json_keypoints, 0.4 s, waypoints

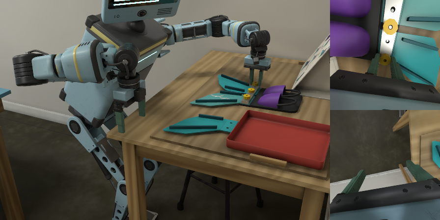R 384 -459 169, 0 0 -100, 0 100 0, 110. L 587 279 57, 0 0 -100, -100 6 0, 28. Base. Camera 963 -1298 703, -43 79 -44, 88 47 -3
{"right": {"points": [384.3, -458.6, 288.6, 384.3, -523.6, 168.5, 384.3, -393.6, 168.6]}, "left": {"points": [586.7, 279.7, 176.8, 562.8, 281.0, 56.7, 611.2, 277.9, 56.8]}, "base": [0.0, 0.0, 0.000]}

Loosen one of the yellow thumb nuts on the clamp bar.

{"right": {"points": [384.6, -458.3, 288.8, 384.6, -523.3, 168.8, 384.6, -393.3, 168.8]}, "left": {"points": [586.3, 279.8, 173.8, 577.8, 275.5, 53.8, 596.2, 283.4, 53.9]}, "base": [0.1, -0.1, 0.000]}
